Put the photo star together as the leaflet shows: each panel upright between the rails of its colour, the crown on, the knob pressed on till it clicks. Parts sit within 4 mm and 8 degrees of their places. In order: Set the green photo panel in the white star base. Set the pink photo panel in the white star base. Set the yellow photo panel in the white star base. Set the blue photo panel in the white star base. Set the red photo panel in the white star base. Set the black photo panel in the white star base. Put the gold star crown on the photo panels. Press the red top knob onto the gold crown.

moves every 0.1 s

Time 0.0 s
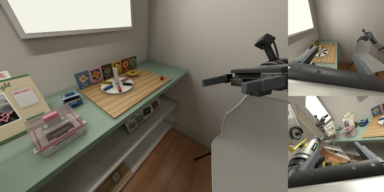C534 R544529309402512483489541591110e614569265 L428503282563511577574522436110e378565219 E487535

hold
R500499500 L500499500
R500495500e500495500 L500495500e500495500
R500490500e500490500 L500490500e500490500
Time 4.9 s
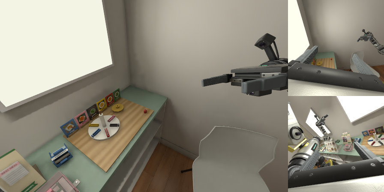C534 R544529309402512483489541591110e614569265 L428503283563511577574522436110e378565219 E487535

B529500500
B513500500
B502500503
B498500510
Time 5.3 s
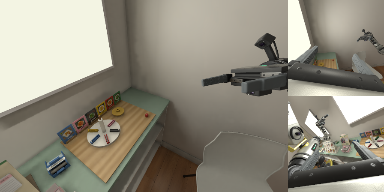C534 R544529309402512483489541591110e614569265 L428503283563511577574522436110e378565219 E487535

B499500518
B500500526
R499500501 L499500500 B500500534
B500500541
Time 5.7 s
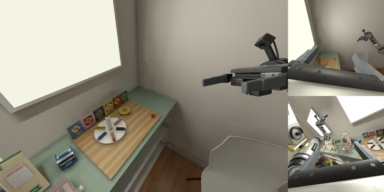C534 R544529309402512483489541591110e614569265 L428503282563511577574522436110e378565219 E487535

B501500548
B501500555
B500500560
B500500565
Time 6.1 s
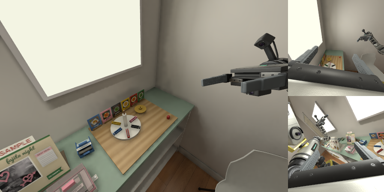C534 R543529309402512483489541591110e614568265 L428503282563511577574522436110e378565219 E487535

L500500499 B500500570
R499500500 B500500574
R499500500 B500500577
B500500579
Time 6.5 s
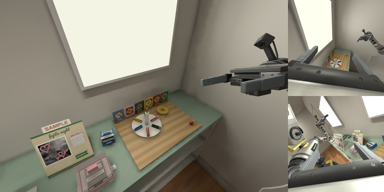C534 R543529309402512483489541591110e614568265 L428503282563511577574522436110e378565220 E487535

B500500580
L500500500 B500500580
B500500580
B500500579
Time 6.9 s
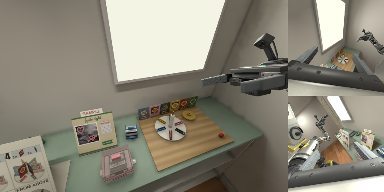C534 R543529309402512483489541591110e614568265 L428503282563511577574522436110e378565220 E487535

B500500577
B500500574
B500500571
B500500567
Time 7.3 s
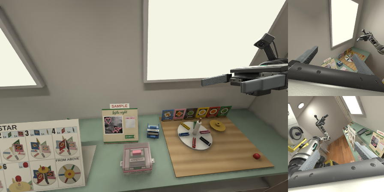C534 R543529309402512483489541591110e614568265 L428503282563511577574522436110e378565220 E487535

B500500562
B500500556
B500500549
B500500542
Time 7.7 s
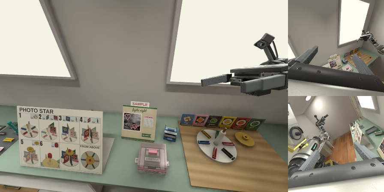C534 R543529309402512483489541591110e614568265 L428503282563511577574522436110e378565220 E487535

R501500500 B500500536
B500500528
L501500501 B500500520
B500500512
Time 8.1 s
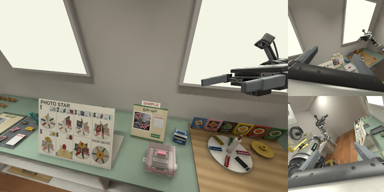C534 R543529309402512483489541591110e614568265 L428503282563511577574522436110e378565220 E487535

R501500500
hold
hold
hold
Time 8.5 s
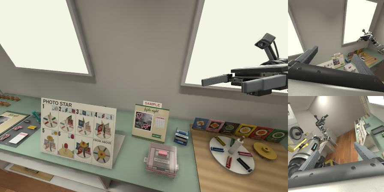C534 R544529309402512483489541591110e614569265 L428503282563511577574522436110e378565220 E487535

hold
R500502500 L500502500
R500507500e500507500 L500507500e500507500
R500514500e500514501 L500514500e499513500
R500519500e500519500 L500519500e499519500
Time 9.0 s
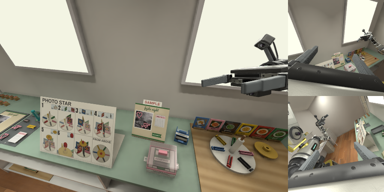C534 R544529309402512483489541591110e614569265 L428504282563511577574522436110e378565220 E487535

R500523500e499522499 L500524500e502524500
R500525500e499524498 L500526500e503526500
R500524500e499523499 L500524500e502524501
R500522500e500521500 L500521500e500521501
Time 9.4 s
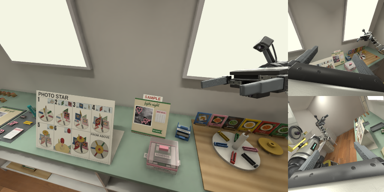C534 R544531309402512483489541591110e613570265 L428505282563511577574522436110e379567220 E487535

R500520500e501520500 L500519500e499519500
R500521500e500520500 L500520500e500520500
R500520500e500520500 L500520500e500520500
R500519500e500520501 L500519500e499519500
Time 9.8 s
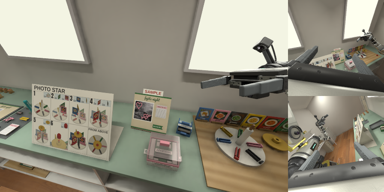C534 R544531309402512483489541591110e613570264 L428505282563511577574522436110e379567220 E487535

R500520500e500520500 L500520500e500520500
R500519500e500519500 L500520500e500520500
R500519500e500519500 L500520500e500519500
R500517500e501518501 L500517500e498516499
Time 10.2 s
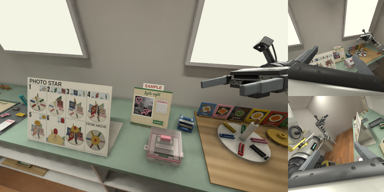C534 R544531309402512483489541591110e613570265 L428505282563511577574522436110e379567220 E487535

R500512500e502515503 L500512500e495510499
R500505500
L500501500
hold
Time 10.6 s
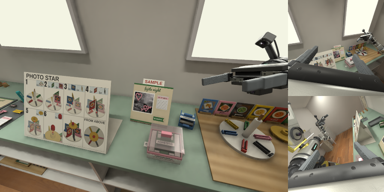C534 R544528309402512483489541591110e614568265 L428503282563511577574522436110e378564219 E487535

hold
hold
E499500
E485498
E458495
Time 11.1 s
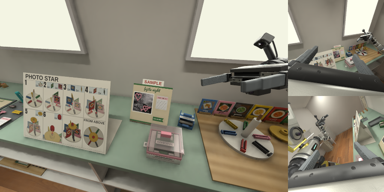C534 R542529310402512482488541590110e613568267 L427503281562511578575522437110e378565218 E486535

E425491
E394487
E372485
E364484
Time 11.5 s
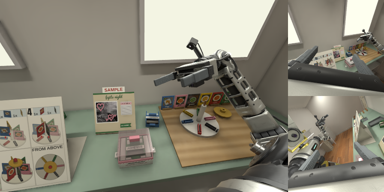C531 R508530320418512445453541578110e590570308 L413504248526511596593522472110e393566171 E463532

E370484
E390487
E421490
hold
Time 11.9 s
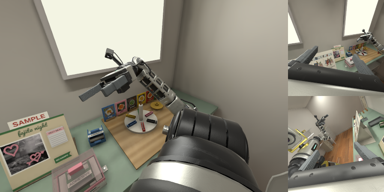C528 R462531312455512411421541546110e539571342 L414505203476511597595522521110e435567125 E433529

hold
hold
hold
hold
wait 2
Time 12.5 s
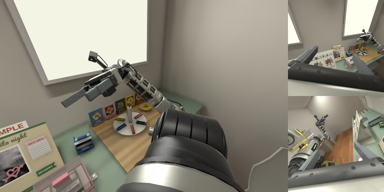C527 R457531309461512409418541540110e532571344 L416506197470511595594522527110e442567121 E430528

R500500504502502500460
R500499509504504499460
R500498517507506498460
R500498524509509497474
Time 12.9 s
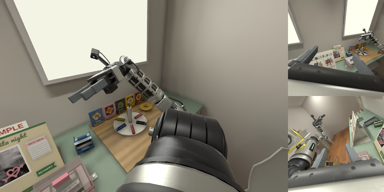C527 R457531313456518412421539547058e533569345 L416506197470511595594522527110e442567121 E430528

R500500530510512497500
R501501534511513497500
R502502536510514496500
R504504537509515496500
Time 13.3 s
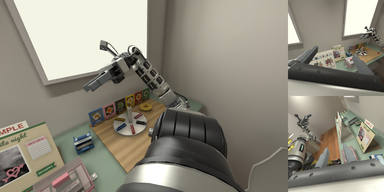C527 R458531328441533426435534567044e536564347 L416506197470511595594522527110e442567121 E430528

R505506539508515497500
R506508539506515497500
R506510540505516497500
R507511540505517497500
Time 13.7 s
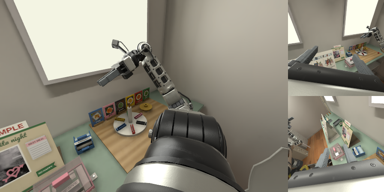C527 R460535346428543446454530584044e538565346 L416506197470511595594522527110e442567121 E430528

R508512540505518497500
R509512541504518498500
R509513540504518498500
R509513539504518498500
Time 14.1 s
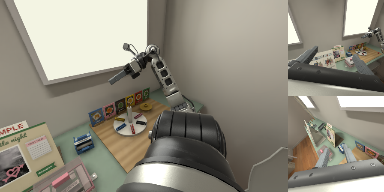C527 R464540364418548470480525595044e540568343 L416506197470511595594522527110e442567121 E430528

R509513537503517499500
R509513536503517499500
R510513535503518499500
R510513533503518499500
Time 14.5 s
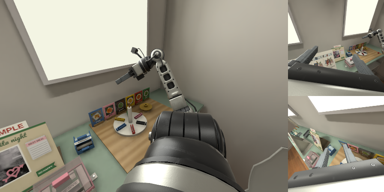C527 R469546380414550495507521598044e542571341 L416506197470511595594522527110e442567121 E430528

R509513531503517499500
R509513530503517499500
R509512529503518499500
R509511528503518498500
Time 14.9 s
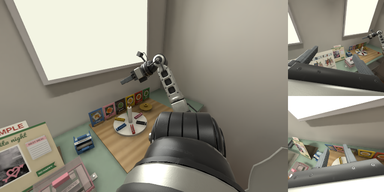C527 R473552394417551520533516593044e543574338 L416506197470511595594522527110e442567121 E430528

R509511526503517498500
R509511523503517498500
R508510521503517497500
R508509520503518497500
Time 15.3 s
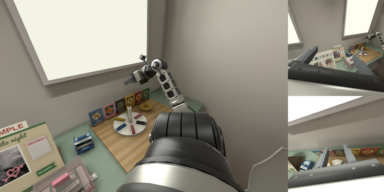C527 R477556404427553543556511582044e545576335 L416506197470511595594522527110e442567121 E430528

R507509519503518497500
R507508517502517496500
R507506514502516495500
R506506512501516495500
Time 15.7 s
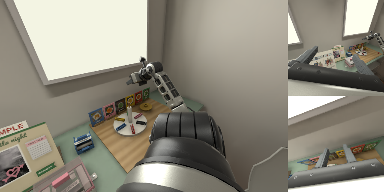C527 R480560412444555562576504564044e546576335 L416506197470511595594522527110e442567121 E430528

R506506511500517496500
R505504510500517496500
R505504509500516495500
R505504508499516495500
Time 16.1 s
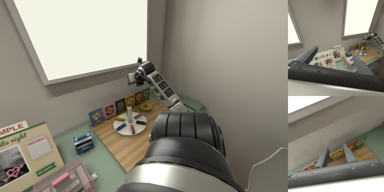C527 R483562416466558574590499543044e545574338 L416506197470511595594522527110e442567121 E430528

R505504507498516496500
R505504507498516496500
R505504507498516496500
R506504508497516497500e498477513
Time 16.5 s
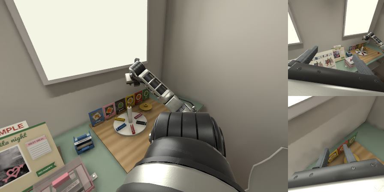C527 R485564420488561578598494520044e542568342 L416506197470511595594522527110e442567121 E430528

R506505508497516498500e501470514
R506506508497517498500e499468514
R506506509498517499500e495467514
R507506511498517499500e493468512
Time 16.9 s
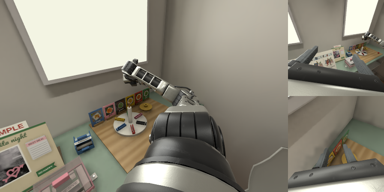C527 R487566424510564576599491494044e542554349 L416506197470511595594522527110e442567121 E430528

R508507512498517500500e490469511
R508507513499517501500e490461510
R509509514500517501500
R512508516501518501500
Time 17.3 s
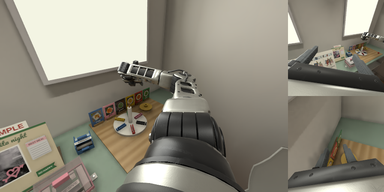C527 R490570429527566570596491472044e536534353 L416506197470511595594522527110e442567121 E430528

R514507517503518502500
R511509517504517502500
R511512518505516502500
R512510519506515501500
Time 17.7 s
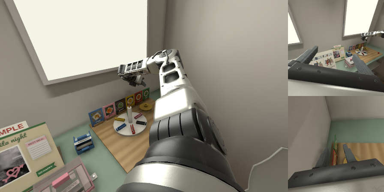C527 R497574437546563563583496444044e521519354 L416506197470511595594522527110e442567121 E430528

R513510519507513501500
R511509517508511501500
R509507512506508501500
R505504507504505500500
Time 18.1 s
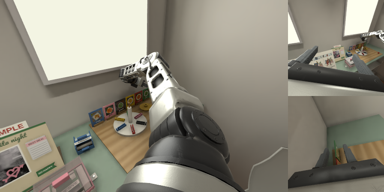C527 R502578445556557560572504430044e509522355 L416506197470511595594522527110e442567121 E430528

R502502504
R501501501
hold
hold
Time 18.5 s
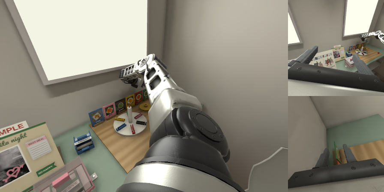C527 R503579446557556560570505429044e508523355 L416506197470511595594522527110e442567121 E430528

hold
hold
R501500501
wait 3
R500499500 L500501500
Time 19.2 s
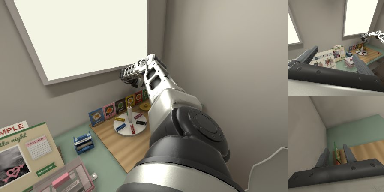C527 R503579446557556560570505429044e508524355 L416506197470511595594522527110e442567121 E430528

Re503502500 L500504500e500504500
Re505505500 L500509500e500508499
Re505507500 L500513500e500512499
Re505509499 L500515500e500515500
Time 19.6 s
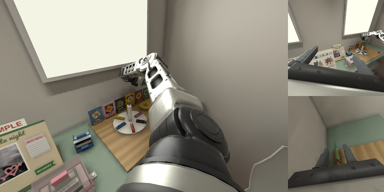C527 R503575446557556560570505429044e509522355 L416506197470511595594522527110e442568121 E430528

Re505510499 L500516500e499517500
Re504510499 L500517500e499517499
Re504510499 L500517500e500516499
Re503509499 L500515500e500515500
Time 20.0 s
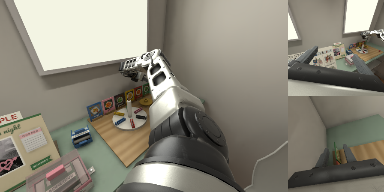C527 R503567446557556560570505429044e511519355 L416506197470511595594522527110e442568121 E430528

Re502507499 L500512500e500512500
R500501500 L500508500e500508500
hold
R500500500
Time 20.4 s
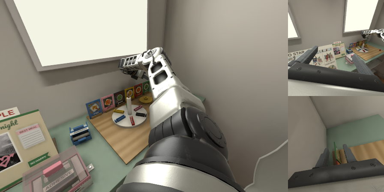C527 R503564446557556560570505429044e511518354 L416506197470511595594522527110e442567121 E430528

hold
hold
R500504501500500501482
R501509502499500502500
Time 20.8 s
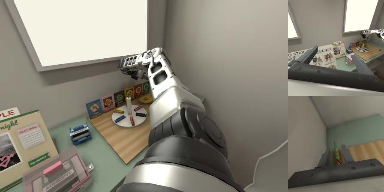C527 R503565446556556560570505429026e511518354 L416506197470511595594522527110e442568122 E430528

R501514504
R501517504499499502500
R501517504
R502516503
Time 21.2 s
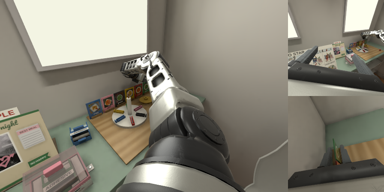C527 R504572448555558560571506429026e510521355 L416506197470511595594522527110e442568122 E430528

R500512502
R500507501
hold
R500501500
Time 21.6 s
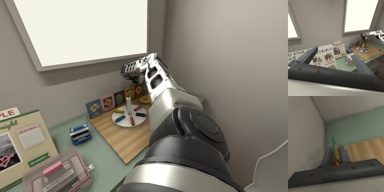C527 R504575448555558560571506430026e509523355 L416506197470511595594522527110e442568122 E430528

R500500500499500500474
hold
R500500500
hold
R500500500
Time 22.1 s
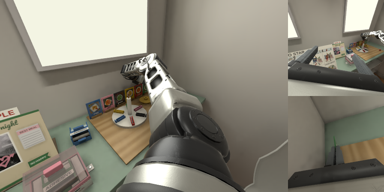C527 R504575448555559559571506430003e508523355 L416506197470511595594522527110e442568122 E430528

R500498500
R500494500
R501488499
R502484498
